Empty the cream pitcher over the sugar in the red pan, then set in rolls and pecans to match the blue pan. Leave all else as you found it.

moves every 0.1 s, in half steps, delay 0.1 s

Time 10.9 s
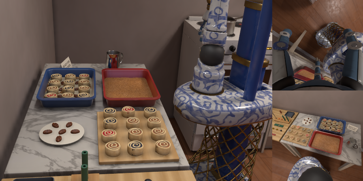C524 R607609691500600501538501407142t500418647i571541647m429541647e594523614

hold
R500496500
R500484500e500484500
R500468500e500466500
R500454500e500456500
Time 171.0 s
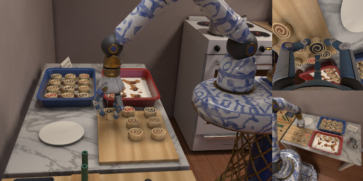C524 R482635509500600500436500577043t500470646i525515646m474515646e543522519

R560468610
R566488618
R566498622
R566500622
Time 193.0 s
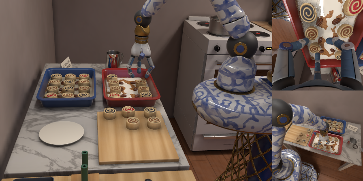C524 R508630586500600500410499544054t500465646i530518646m469517646e558509560

R476498372498446500500
R476498374498446500500
R476500374500446500500
R476500374500446500500
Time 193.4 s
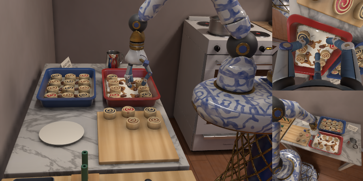C524 R503629559500600500400500505054t500465646i530518646m469517646e558507551

R478504380498450500500
R480510392498456500500
R484518420498466500500
R492526452498478500500
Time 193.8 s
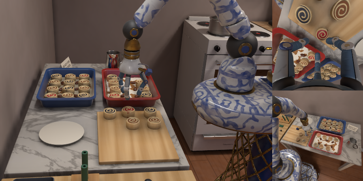C524 R498631534500600500405500470054t500465646i530518646m469517646e554509543

R496522480498488500500
R498510494
hold
hold
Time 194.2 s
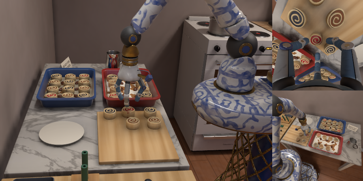C524 R497635530500600500407500463054t500465646i530518646m469517646e550511541

hold
hold
R500518500t500496500i504502500m497502500
R502536500
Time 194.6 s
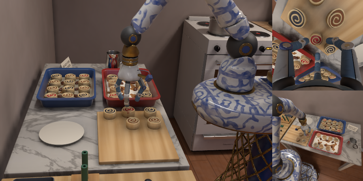C524 R497635530500600500407500463054t500465646i530518646m469517646e550511541

R500544500
R502542500500502502500
R500538500
R500530502
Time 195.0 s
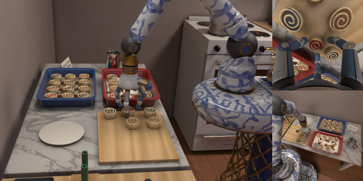C524 R497644530500600500407500464061t500461646i534520646m467519646e545515540

R500516500
hold
R500500500
hold
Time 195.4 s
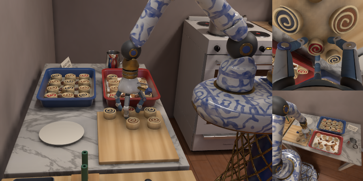C524 R497647530500600500407499464062t500461646i534520646m466519646e543518540

hold
Ri499500500m501500500
Rt500506500i494497500m506497500
Rt500511500i490494500m510494500
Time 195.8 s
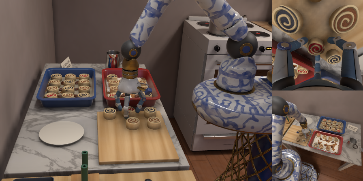C524 R497647530499600500407499464061t500461646i534520646m467519646e543518540

Rt500505500i496497500m504498500
Ri498499500m503498500
R500494500t500502499i498499499m503498499
R500484500502500498500
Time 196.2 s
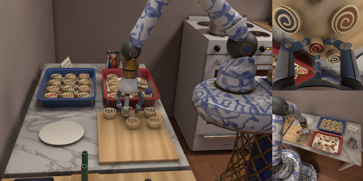C524 R497647530499600500407499464048t500467646i527516646m473516647e543518540

R502464500t500503500
R500442500500498500500
R504430528500492500500
R508430568500484500500
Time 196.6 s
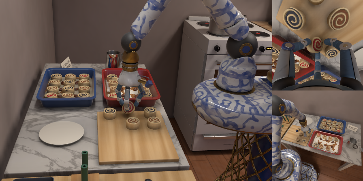C524 R497638530500600500407500462043t500470647i526515646m474515646e547514540

R512450602500478500500
R516476620500474498500
R516492628500474498500
R516498628500474498500
